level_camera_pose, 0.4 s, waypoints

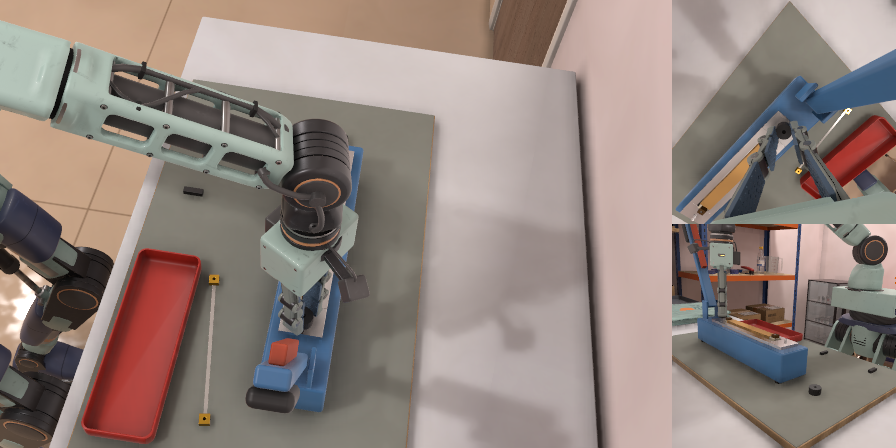R 21 855 467, 0 100 -1, -63 -1 -77, 23. Base. Camera 988, 6 82 57, 100 -7 0
R505714367500600499437499423023 B500500500

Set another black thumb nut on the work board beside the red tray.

R505710367500600499436499423016
